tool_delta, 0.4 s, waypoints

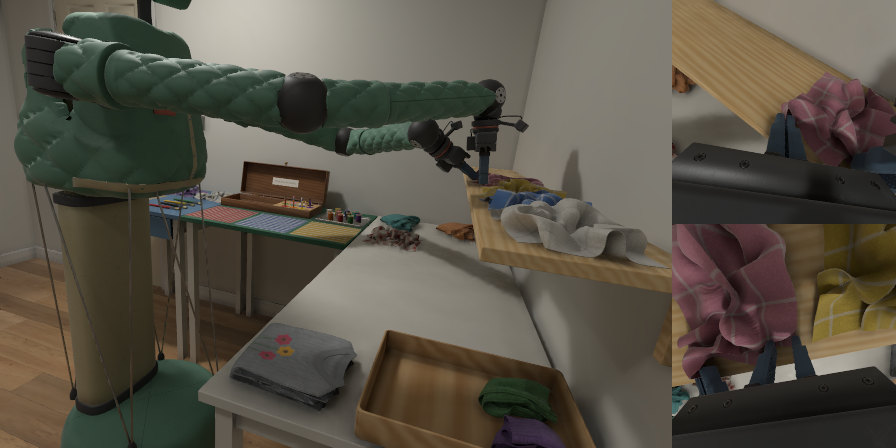R 403 94 956, 12 99 -4, -32 0 -95, 22. L 421 96 1073, 84 53 14, 17 0 -99, 2. Base. Camera 1213, 2 25 97, 100 -8 0

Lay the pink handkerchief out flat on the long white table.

R501500505500495500500 L500500500500500500498 B500500500
